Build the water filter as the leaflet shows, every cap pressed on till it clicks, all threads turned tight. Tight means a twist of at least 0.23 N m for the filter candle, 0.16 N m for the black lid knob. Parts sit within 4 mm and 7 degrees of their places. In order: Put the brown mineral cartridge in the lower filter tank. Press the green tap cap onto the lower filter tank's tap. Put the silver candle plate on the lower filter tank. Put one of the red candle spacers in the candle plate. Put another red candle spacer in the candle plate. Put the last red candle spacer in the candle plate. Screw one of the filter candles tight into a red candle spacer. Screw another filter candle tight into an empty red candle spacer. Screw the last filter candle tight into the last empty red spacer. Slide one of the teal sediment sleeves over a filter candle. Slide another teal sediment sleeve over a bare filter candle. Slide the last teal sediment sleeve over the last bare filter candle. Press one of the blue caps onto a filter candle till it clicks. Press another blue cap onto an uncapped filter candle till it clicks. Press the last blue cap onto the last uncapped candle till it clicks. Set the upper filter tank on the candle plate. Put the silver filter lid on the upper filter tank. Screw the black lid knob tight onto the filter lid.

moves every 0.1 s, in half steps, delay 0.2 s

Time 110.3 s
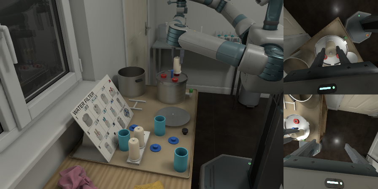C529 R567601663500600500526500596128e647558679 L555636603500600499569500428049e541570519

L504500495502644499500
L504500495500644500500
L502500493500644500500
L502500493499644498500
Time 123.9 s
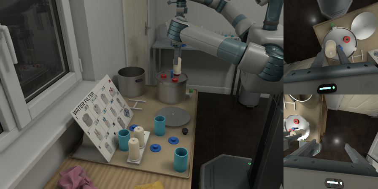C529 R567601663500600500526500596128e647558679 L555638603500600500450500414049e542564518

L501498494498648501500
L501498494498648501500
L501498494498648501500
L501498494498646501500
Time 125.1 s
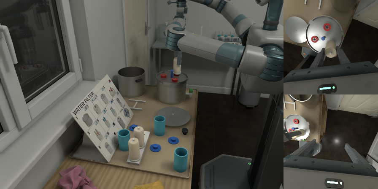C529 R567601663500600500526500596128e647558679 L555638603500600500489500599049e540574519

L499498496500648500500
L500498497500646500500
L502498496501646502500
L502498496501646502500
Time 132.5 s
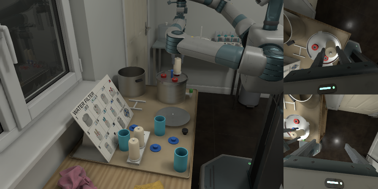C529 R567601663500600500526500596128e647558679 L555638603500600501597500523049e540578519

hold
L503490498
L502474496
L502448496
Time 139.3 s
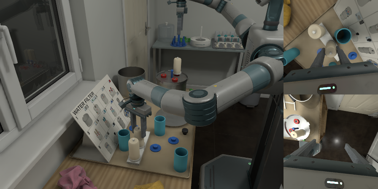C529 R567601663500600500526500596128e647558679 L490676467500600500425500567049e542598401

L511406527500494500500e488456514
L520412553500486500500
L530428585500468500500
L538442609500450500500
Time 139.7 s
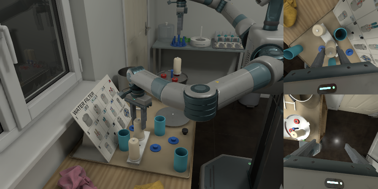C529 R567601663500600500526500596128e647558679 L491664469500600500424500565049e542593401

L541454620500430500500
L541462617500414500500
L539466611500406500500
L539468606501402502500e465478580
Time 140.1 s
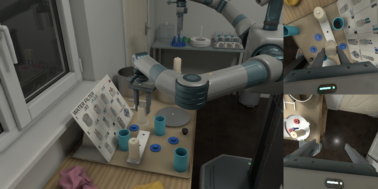C529 R567601663500600500526500596128e647558679 L496654487500600500408500540049e536588410

L539468604501400502500
L538470602501400502500
L538470602502400499500
L536470603502400499500
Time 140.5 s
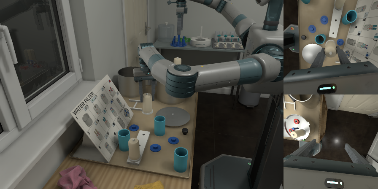C529 R567601663500600500526500596128e647558679 L502649505500600500401499485049e530584423

L536470603502400499500
L536468603501400502500
L535468602501400502500
L537468600501400502500e490470598
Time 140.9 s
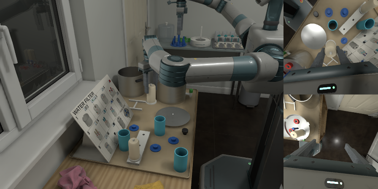C529 R567601663500600500526500596128e647558679 L508645523500600500425500434049e526581437

L537470600502400499500e494470600
L538470602500400500500
L537470600501400502500
L537470600501400502500
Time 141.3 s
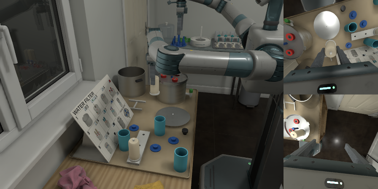C529 R567601663500600500526500596128e647558679 L514640540500600500473500404049e524577453

L537468600501400502500
L538468602502400499500
L538470602502400499500
L536468603501400502500
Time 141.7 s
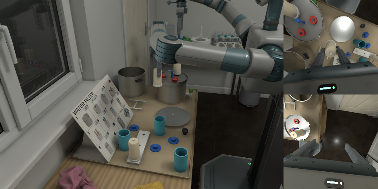C529 R567601663500600500526500596128e647558679 L519635557500600500529500404049e525572470

L538468609501404502500
L541466617501410502500
L543470618501428502500
L541478612501446502500
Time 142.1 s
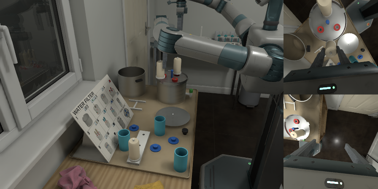C529 R567601663500600500526500596128e647558679 L525631575500600500576500435049e528567488

L534498590501468502500
L524514565
L514526535503494500500
L505524514
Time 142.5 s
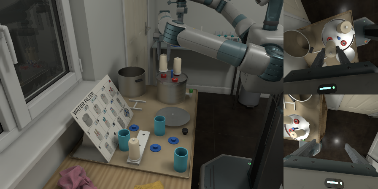C529 R567601664500600500526500596128e647558679 L531628594500600499592500460049e536564507

L501516502
hold
hold
hold
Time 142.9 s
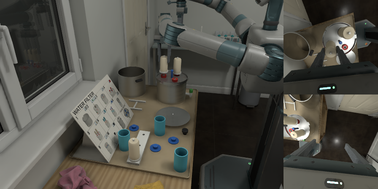C529 R567601663500600500526500596128e647558679 L532632597500600500592501462049e538566511

hold
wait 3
L502496496
hold
hold
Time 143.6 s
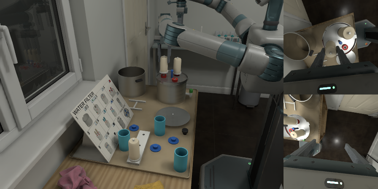C529 R567601663500600500526500596128e647558679 L532633597500600500592501462049e537567511

L501504494
L501512494
L501520494
L502520496
L503516498
L503510498500506500500
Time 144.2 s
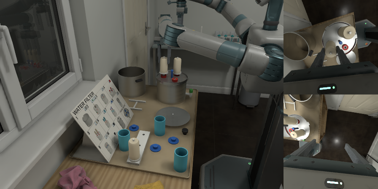C529 R567601663500600500526500596128e647558679 L532634596500600500592501462049e537568511

L502504496500544500500
L503500498500588500500
L502500496500624500500
L502500496500638500500
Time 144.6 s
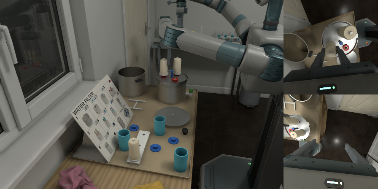C529 R567601663500600500526500596128e647558679 L532637597500600500590500456049e537569511

L504500495500642500500
L504500495500642500500
L504500495500642500500
L504500495500642500500
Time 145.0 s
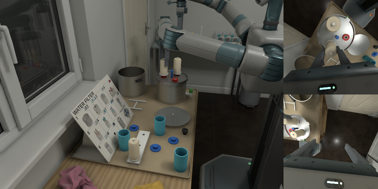C529 R567601663500600500526500596128e647558679 L532637597500600500538500408049e536571511

L504500495500642500500
L504500495498644501500
L504500495498644501500
L502500493498644501500
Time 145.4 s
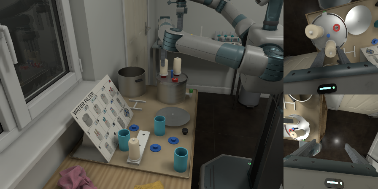C529 R567601663500600500526500596128e647558679 L532637597500600501459500409049e536573511

L502500493498642501500
L502500493498642501500
L502500493498642501500
L502500493498642501500
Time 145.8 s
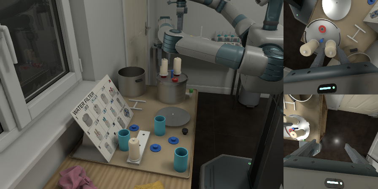C529 R567601663500600500526500596128e647558679 L532637597500600501406500467049e536575511

L502500493498642501500
L501500492500644503500
L501500492500644503500
L500500493500644503500
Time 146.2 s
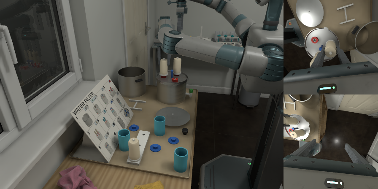C529 R567601663500600500526500596128e647558679 L532637597500600500411500546049e536576511

L501500494500642503500
L501500494501642502500
L501500494501642502500
L501500494501642502500
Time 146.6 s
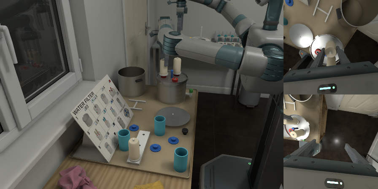C529 R567601663500600500526500596128e647558679 L532637597500600500473500596049e536577511

L501500494501642502500
L500500497501642502500
L500500497501644502500
L500500497501636502500
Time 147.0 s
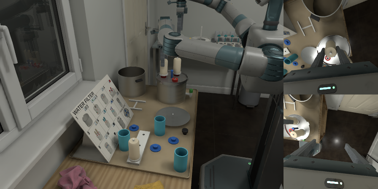C529 R567601663500600500526500596128e647558679 L532637597500600500551500586049e536578511

L502500496500598500500
hold
hold
hold
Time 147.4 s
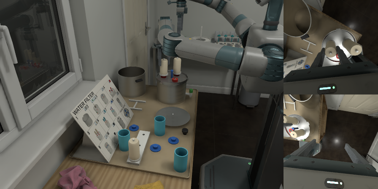C529 R567601663500600500526500596128e647558679 L532637596500600500596500528049e536579512

hold
hold
L502496496
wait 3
L503498498500500500511
hold
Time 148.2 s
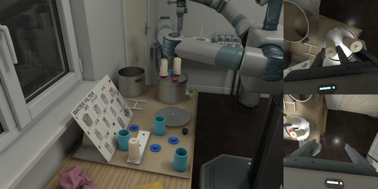C529 R567601663500600500526500596128e647558679 L532637596500600500598500520049e535579511

hold
L500498497
L500498497500482500500
L500500497501440502500
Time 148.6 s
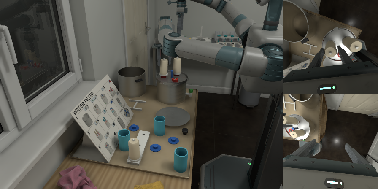C529 R567601663500600500526500596128e647558679 L532637596500600500598500519060e536579512

L503500498501396502500
L502500496501368502500
L502498496502358499500
L500498497502356499500
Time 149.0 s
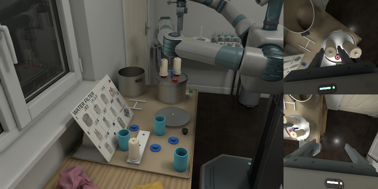C529 R567601663500600500526500596128e647558679 L532637596499600500585501553060e536579512

L502498499502354499500
L503498498500354500500
L503498498500354500500
L502498496500354500500
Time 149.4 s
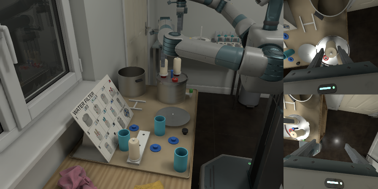C529 R567601663500600500526500596128e647558679 L532638596500600500518500598060e535578511

L500498497501354502500
L500498497501354502500
L502498496501354502500
L503498498502354499500
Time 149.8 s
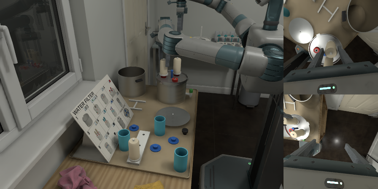C529 R567601663500600500526500596128e647558679 L532638596500600500439500579060e536577511

L503496498502354499500
L502498496502354499500
L500498497501354502500
L502498496500354500500
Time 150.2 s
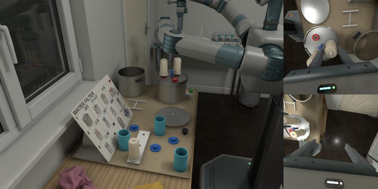C529 R567601663500600500526500596128e647558679 L532637597500600500400500508060e536575511

L503498498500354500500
L503496498500354500500
L500498497501354502500
L500498497501354502500
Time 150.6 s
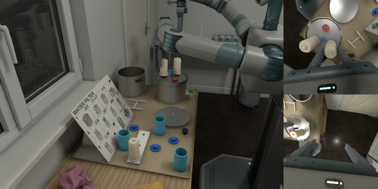C529 R567601663500600500526500596128e647558679 L532638596500600500427500431060e536574511

L502498496500370500500
L503498498500414500500
hold
L500498497500486500500
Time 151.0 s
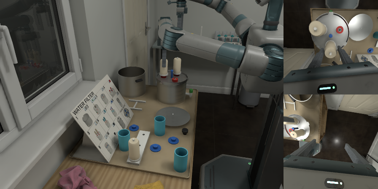C529 R567601663500600500526500596128e647558679 L532638596500600500498500400060e536572511

L500498497500496500482
hold
hold
hold
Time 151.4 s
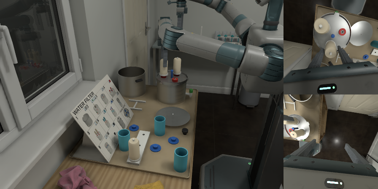C529 R567601663500600500526500596128e647558679 L532638597500600500510500400049e536571511

L502498496500518500500
L502498496500562500492
L502498496500604500500
L502498496500632500500
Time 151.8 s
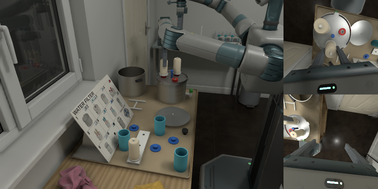C529 R567601663500600500526500596128e647558679 L532638597500600500505500400049e536571511

L502498496500642500500
L502498496500646500500
L502498496500646500500
L502498496500646500500
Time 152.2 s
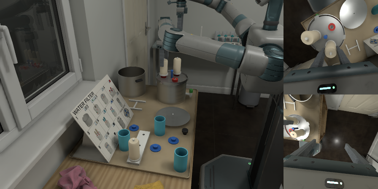C529 R567601663500600500526500596128e647558679 L532638597500600500437500422049e536573511

L502498496500646500500
L502498496500646500500
L502498496500646500500
L504498495500646500500
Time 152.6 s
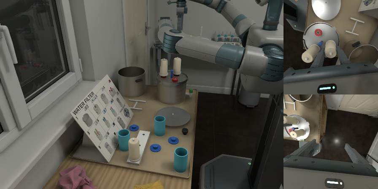C529 R567601663500600500526500596128e647558679 L532638597500600500400500495049e536575511

L504498495498646501500
L504498495498646501500
L504498495498646501500
L504498495498646501500
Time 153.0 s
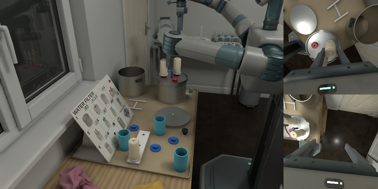C529 R567601663500600500526500596128e647558679 L532638597500600500429500571049e535576511

L504498495498646501500
L502498496498648501500
L502498496498648501500
L504498495498646501500
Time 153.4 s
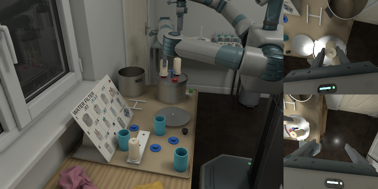C529 R567601663500600500526500596128e647558679 L532638597500600500505500600049e535578511

L504498495498646501500
L504498495500646503500
L504498495500630503500
L504496495501586502500
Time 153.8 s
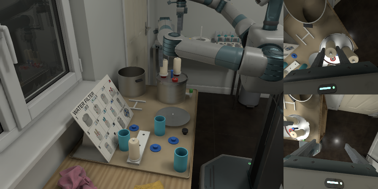C529 R567601663500600500526500596128e647558679 L532638597500600500578500563049e535579511

hold
L502498496500514500500
L502498496
hold
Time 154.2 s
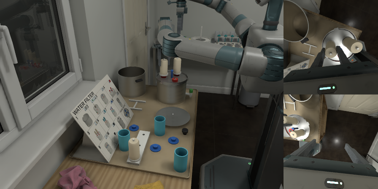C529 R567601663500600500526500596128e647558679 L532638597500600500598500520049e535579511

hold
L502496496501500502512
hold
hold
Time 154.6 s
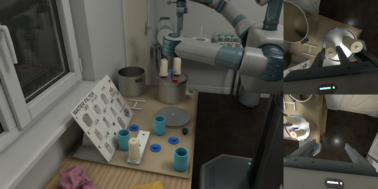C529 R567601663500600500526500596128e647558679 L532638597500600500598500519049e535579511

hold
L503500498500496500500
L503500498500462500500
L503498498500416500500
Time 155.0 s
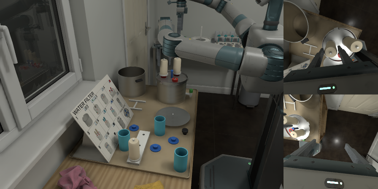C529 R567601663500600500526500596128e647558679 L532638596500600500598500519061e535579511

L502498496500378500500
L502496496500360500500
L502498496500356500500
L502498499500354500500
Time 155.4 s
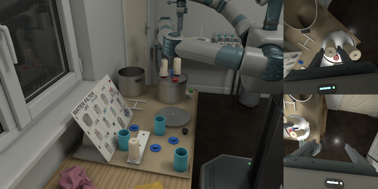C529 R567601663500600500526500596128e647558679 L532638596500600500579500561061e535578511

L502498499502354499500
L502498499503354500500
L502498496501354502500
L502498496500354500500
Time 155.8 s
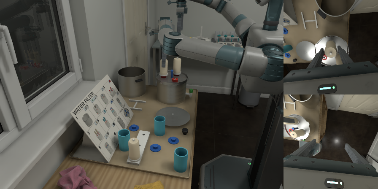C529 R567601663500600500526500596128e647558679 L532638597500600500508500600061e536578512

L502496496500354500500
L500496497502354499500
L502496499501354502500
L500498497501354502500
